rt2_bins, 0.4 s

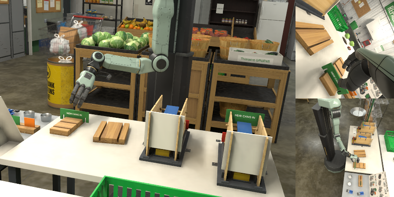R 476 -214 102, 33 -24 -91, 85 50 18, 39, tips 20 27 148, 27 85 150, 5 86 150, -16 86 145. Base. Camera 1723 783 624, -86 -43 -29, -46 88 7

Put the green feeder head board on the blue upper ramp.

0 129 120 109 128 128 126 167 128 128 128 128 128 128 128 128 128 128 128 128 128 128 128
